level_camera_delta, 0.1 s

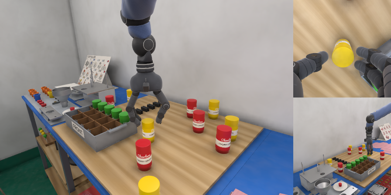R -9 282 594, 0 100 0, -100 0 5, 53, tips 0 -39 176, 15 37 178, -15 37 178. Base. Camera 388, -2 32 95, 100 5 0

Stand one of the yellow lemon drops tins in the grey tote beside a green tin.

R499505499500500500490t500505500i500494500m500495500 B500500500
